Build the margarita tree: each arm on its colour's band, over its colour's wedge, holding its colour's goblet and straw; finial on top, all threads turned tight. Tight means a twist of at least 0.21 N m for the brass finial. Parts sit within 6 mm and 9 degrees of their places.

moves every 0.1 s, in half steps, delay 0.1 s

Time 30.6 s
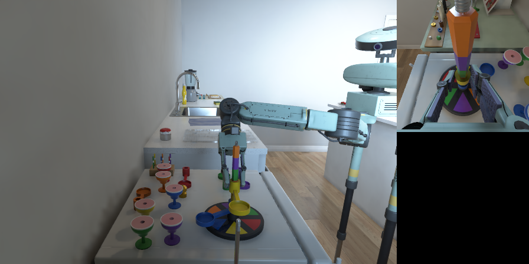C514 R524581414500571429400501501032e613545442

R500518500500500500513
R500506500
hold
hold
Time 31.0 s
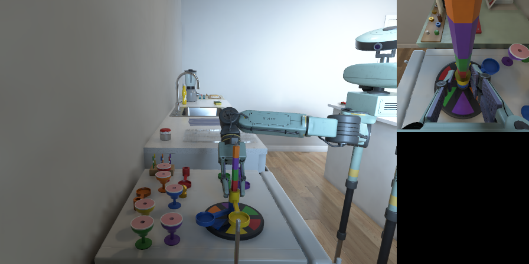C514 R524585414500571429400501501037e613546442

hold
hold
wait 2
R500498503
R500494507
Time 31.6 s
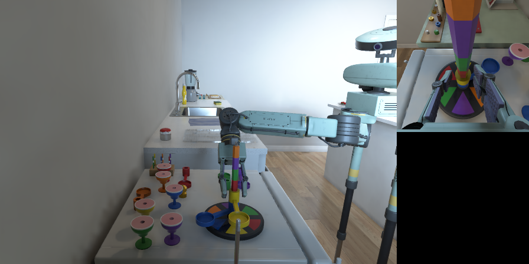C514 R524585414500571429400501501046e613546442

R500482517
R499472529
R495464545500504500500
R489464556500512500500
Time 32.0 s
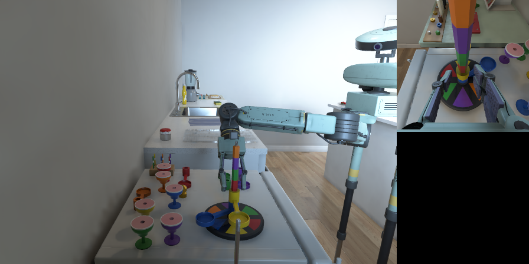C514 R524580421499571429400500503046e613543444

R479474571500526500500
R467490580500540500500e503496500
R457502587500552500500e503504495
R450510590500558500500
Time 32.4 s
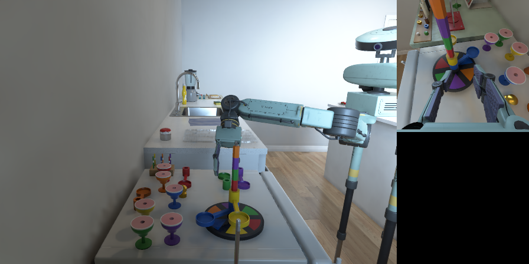C514 R517577437479571432404500530046e613541444

R448512593502560501500
R448514593502560501500
R449514592500562500500
R448516593500564500500
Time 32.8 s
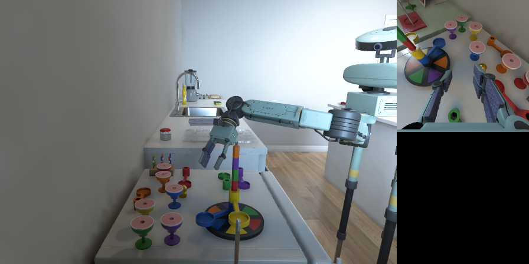C514 R506580458452570448427501569046e613543443

R449514592502562501500
R447514595503562500500
R448514593503560500500
R451514593502560501500
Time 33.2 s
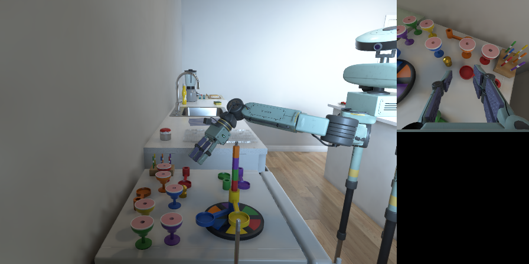C514 R497582475436571471459500591046e612547443

R457518585502556501500
R463522569502546501500
R476524544502530501500
R485526524500518500500
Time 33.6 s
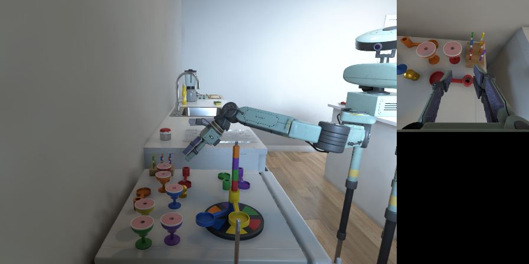C514 R488586492430571496495500600046e607553446

R494518508
hold
R500502500
hold
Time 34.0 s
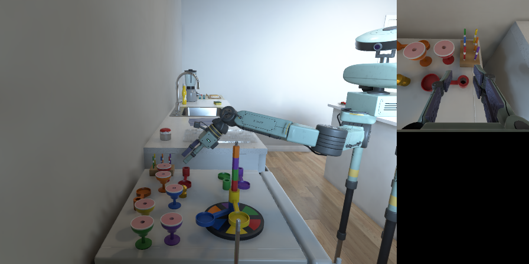C514 R487589494430571500500500600046e606556446

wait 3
R500506500500502500500
R500516500
R500532500
R500544500500502503500
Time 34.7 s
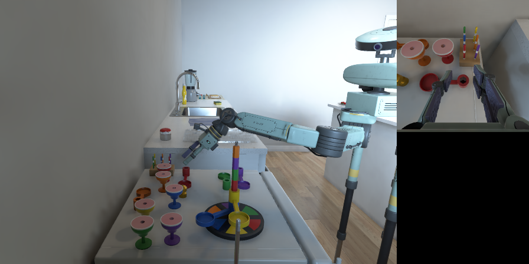C514 R487593494430571501501500600046e606558446

R500546500
R500540500500500500500
R499524502
R500514500
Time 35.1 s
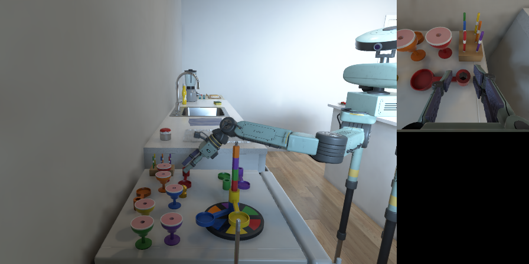C514 R487601494429570501501500600046e606562445

hold
hold
R502500501500500500473
hold
R500500500
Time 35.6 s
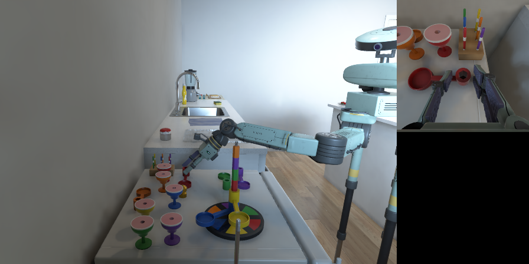C514 R487601494429570501501500600045e607562445

hold
hold
hold
hold
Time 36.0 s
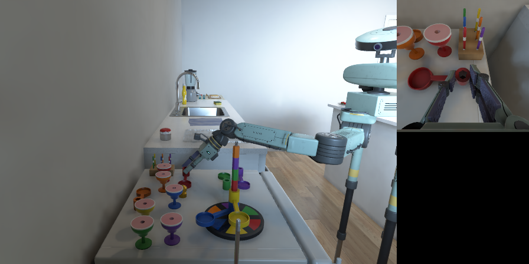C514 R487601494429570501501500600029e607562445

hold
hold
hold
R500496500
R500490500
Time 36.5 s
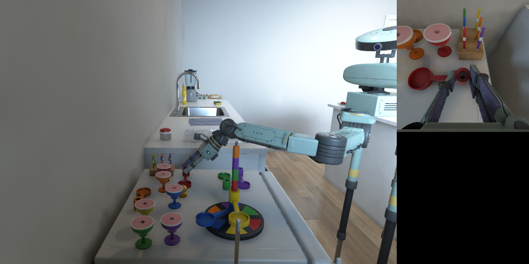C514 R487601494429570501501500600028e607562445

R500470500
R500450500
R501428498
R505412493500498500500
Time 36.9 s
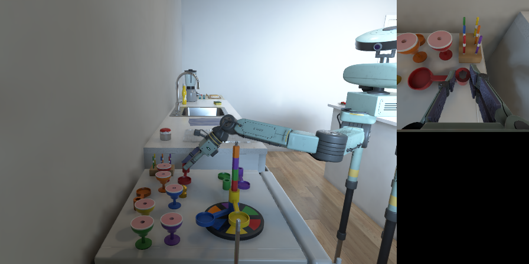C514 R487594494429571501501500600028e607557445

R514408483500494500500
R525404471500488500500
R536406460500484500500
R543408450500482500500
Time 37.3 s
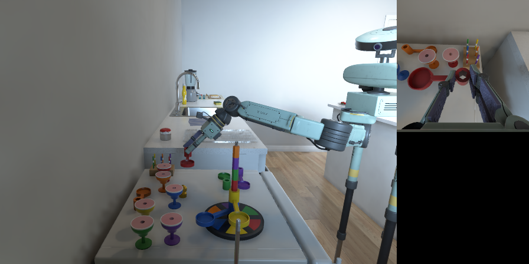C514 R490576491429570498497500600028e609549445

R547410445500480500500
R549410442498478499500
R550414437498474499500
R546424429500472500500e532466493
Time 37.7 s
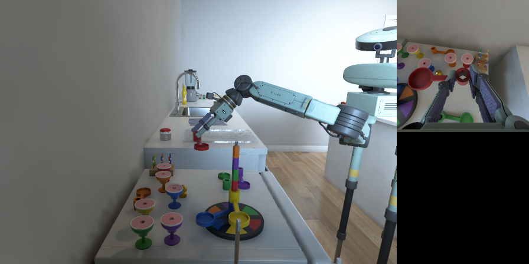C514 R501554478430570486480500598028e619536442

R543434415500466500500e523482492
R540446403501462498500e519486494
R538454395498458499500e511496495
R538460392498456499500e510494497
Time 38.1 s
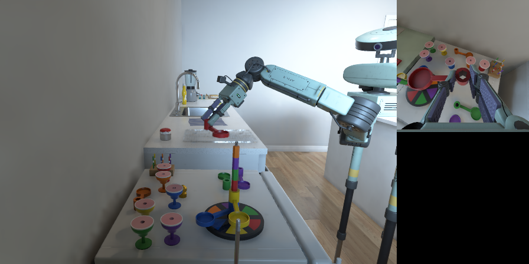C514 R511540459436571469456499590028e624533440

R535468392500456500500
R536474388500456500500
R537484386498458499500
R534494391498462499500
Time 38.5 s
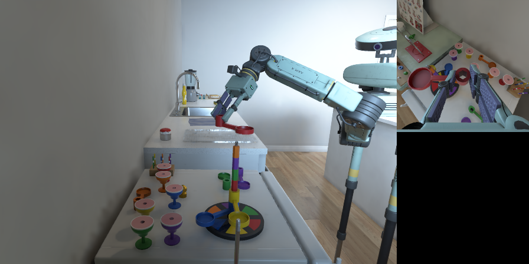C514 R518534438448571453432499574028e626530440

R529504401500466500500
R524512419499472502500
R516516447497482500500
R509518474498492499500
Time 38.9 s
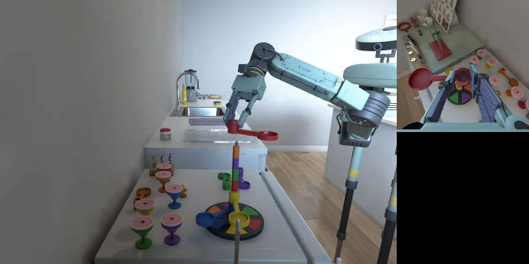C514 R525535416462571440415499553028e629529439

R503514490500496500500
hold
hold
hold
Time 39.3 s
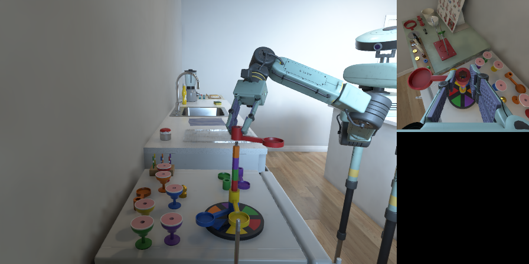C514 R525537414464571439414500551028e629530438

hold
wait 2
R502504501
R502508501
R500514500498500499500
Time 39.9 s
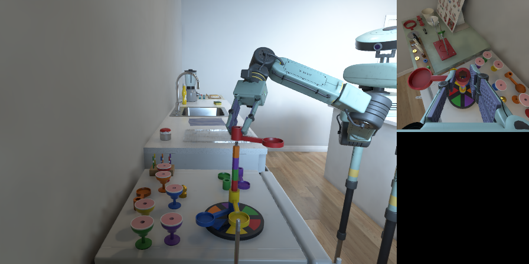C514 R525538414464571439414500551028e629530438

R499522502
R499532502
R500542500
R500566500
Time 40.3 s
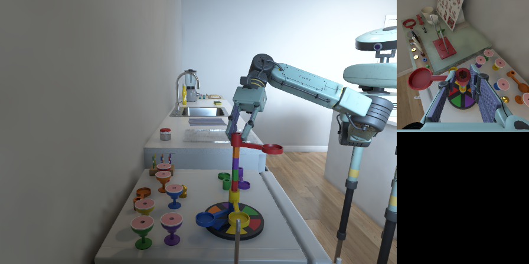C514 R525543414464570439414500551028e630532437

R500588500
R500602500
R500602500
R500594500
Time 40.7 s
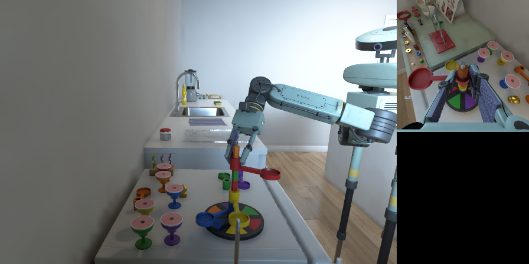C514 R525562414464570439414500551028e632540432

R500578500
R502546501
R502522501501500498517
R500504500
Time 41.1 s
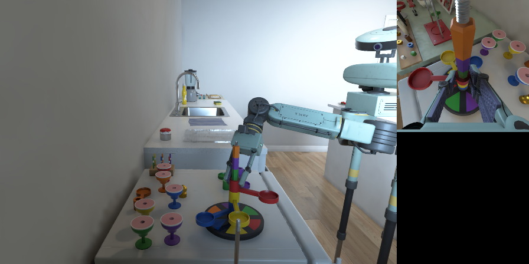C514 R525576414464570439414500551028e634548429

hold
hold
hold
hold
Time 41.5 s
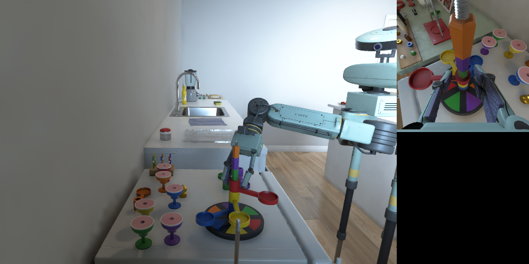C514 R525576414464571439414501551045e633548429

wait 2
R500498503
R504494505
R508484513
R513474524
R516468539
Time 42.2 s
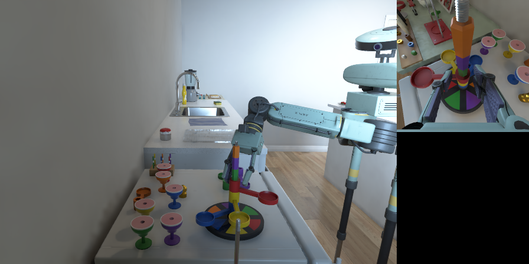C514 R526574416464571439414501551045e634546429

R519470553e499488504
R514486569
R505506585
R496526595500498500500
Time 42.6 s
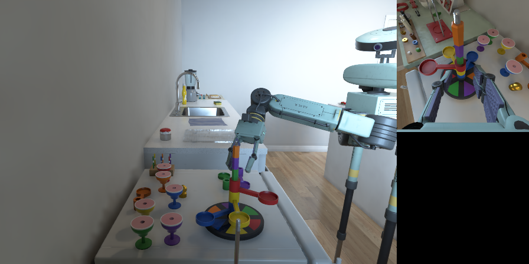C514 R530570429464571439414501551045e632544431

R491538602
R490544606
R490546606e447486536
R492546593e453486535
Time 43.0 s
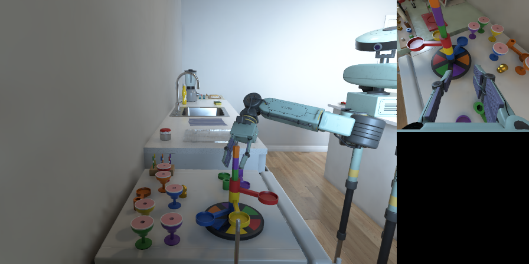C514 R528578451464570439414500551045e621544437

R494542574e460500528
R495540548
R499530526
R500518510502498501500
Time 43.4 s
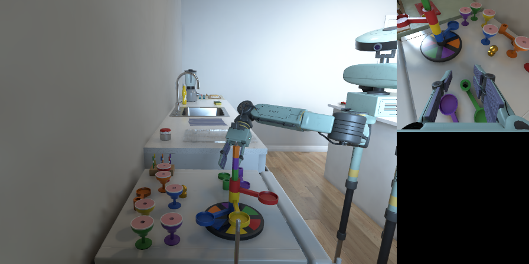C514 R527586464464570438414501551045e615545441

R499508502
hold
R500502500
hold
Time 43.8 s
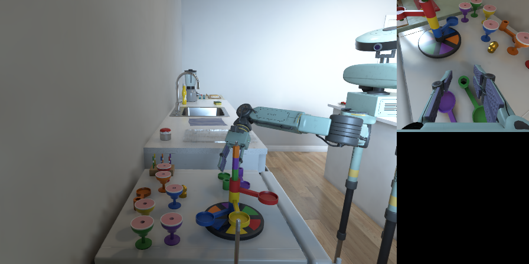C514 R527588466465571439413500550045e614546441

R500500500
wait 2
R499506502
R499516502501502498500
R497532500
R497544500
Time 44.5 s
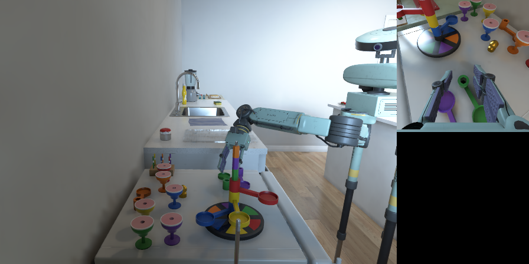C514 R526591466465571439414500550045e614548441

R497546500
R499540502
R500526500
R500512500
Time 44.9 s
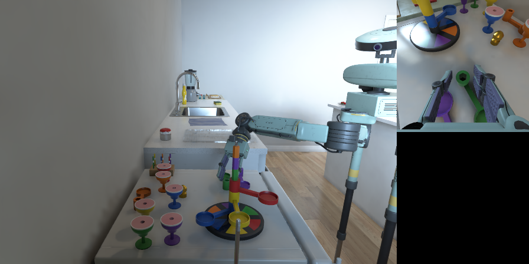C514 R526599466465571439414500550046e613551441

R500504500
hold
R500500500500500500473
hold
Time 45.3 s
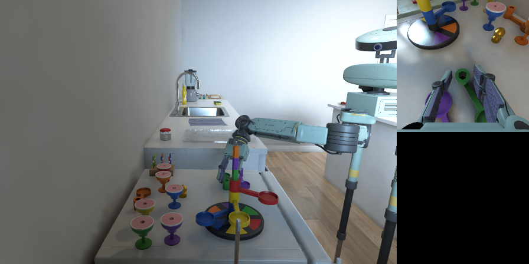C514 R526601466465571439414500551045e613552441

hold
hold
hold
hold
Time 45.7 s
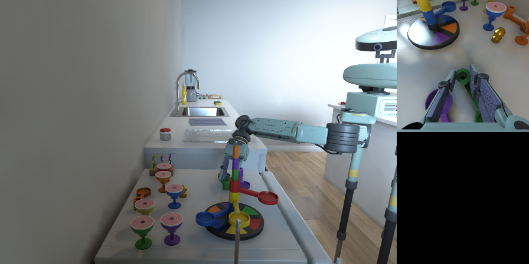C514 R526601466465571439414500550029e613552441

hold
hold
hold
hold
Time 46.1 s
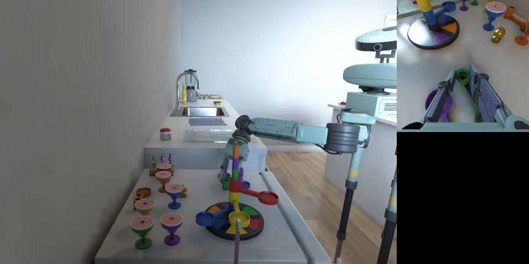C514 R526601466465571439414500550028e613552441

R500496500
R500490500
R502470501
R500450500
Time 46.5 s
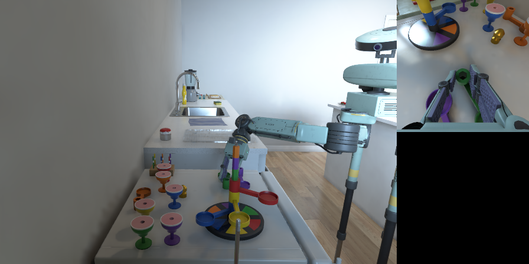C514 R526599466465571439414500551028e613552441

R501428496500502500500
R501410488500506500500
R499408470500516500500
R498408452500528500500
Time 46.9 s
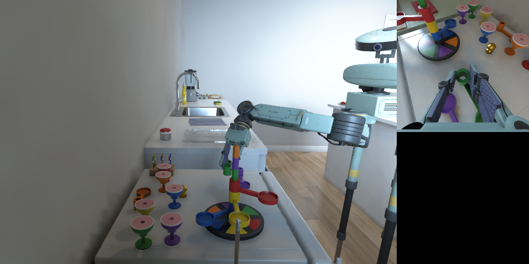C514 R526582464462571441416500554028e615545441

R499418433500538500500
R499422418499544502500
R500422411499548502500
R500422411500550500500
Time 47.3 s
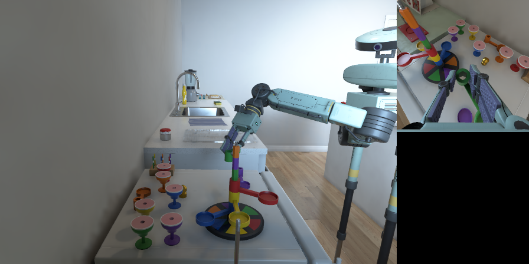C514 R526564449447571454435500576028e632540433

R498422410500552500500
R499420408499552502500
R502422408499552502500
R501426412499550502500
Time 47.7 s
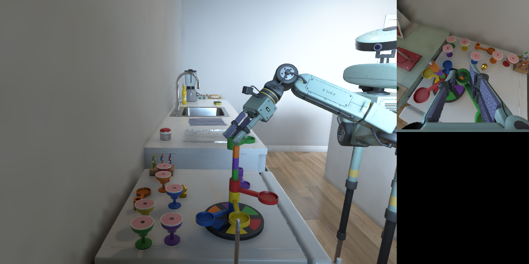C514 R526547430434571478468500595028e645543427

R499440426499544502500
R498456437499536502500
R499480457499524502500
R501500478498512499500
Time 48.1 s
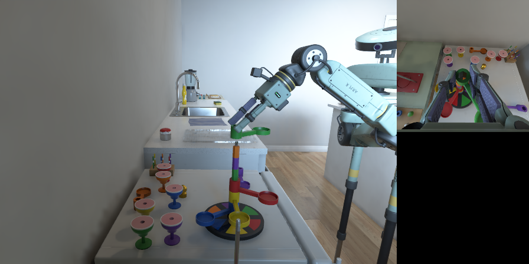C514 R526536414429571500499499600028e642544427

R500506490
hold
hold
hold
hold
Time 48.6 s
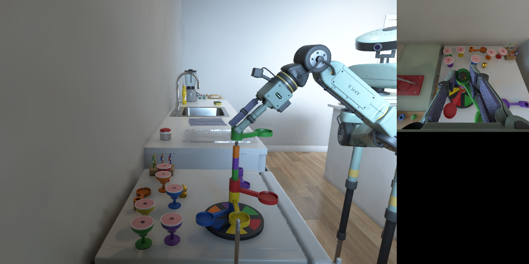C514 R526536412430571501501500600028e642544427

hold
R500500500500502500500
hold
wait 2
R502504501
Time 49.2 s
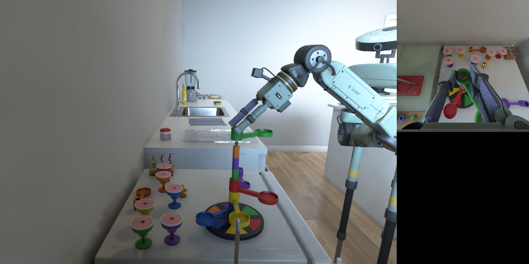C514 R526536412430571501502500600028e642544427

R502508501
R500516500
R499524502
R500536500
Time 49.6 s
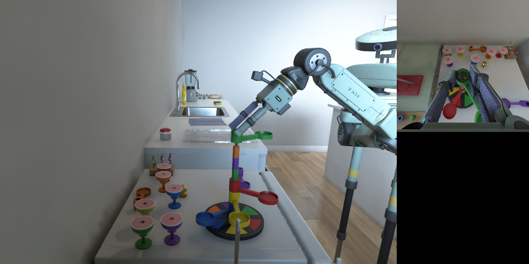C514 R526540413430571501502500600028e643546426

R501552498500498500500
R501576498
R500596500
R500594500e519564487
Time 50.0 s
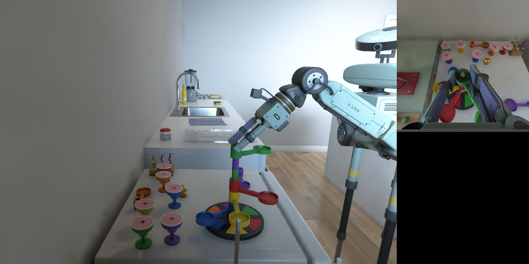C514 R526555412430571500501500600028e647556423

R500576500
R500550500
R500526500500500500518
hold
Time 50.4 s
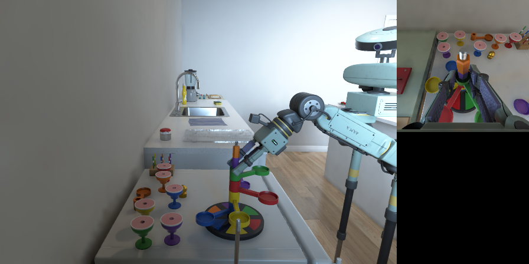C514 R526567412429571501501500600028e650564422

hold
hold
hold
hold
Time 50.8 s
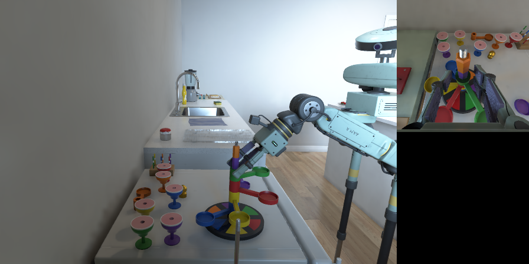C514 R526567412429571501501500600046e650564422

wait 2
R502498501
R507494500
R517484500
R529472501500502500500
R537466510500506500500
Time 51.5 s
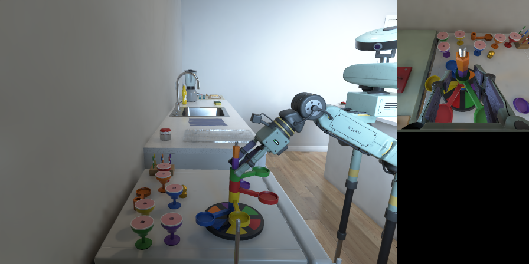C514 R528564413429571501501500600046e652562421

R541470522500514500500
R532486548500528500500
R522508572501540498500
R511526591501550498500
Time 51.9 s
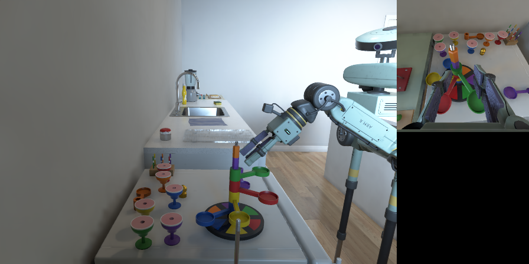C514 R536560420430571511516500599046e656564421

R507536603500558500500
R507540611500564500500
R508540612501564498500
R507540611501564498500
